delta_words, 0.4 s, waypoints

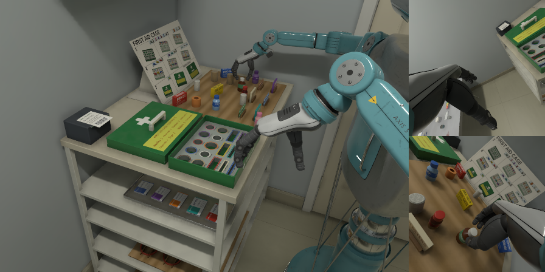R 206 602 1427, 0 100 -1, -99 0 15, 34, tips 15 22 124, 21 71 126, 4 71 125. L 147 387 502, 0 100 0, 99 0 -12, 96, tips 15 12 123, 21 -106 124, 4 -106 125. Base. Camera 680, 2 55 83, 100 -4 0

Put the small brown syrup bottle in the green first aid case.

R down 8 tipaway 0 open 1t500500500i500500500m500499500 L right 0 B500499500
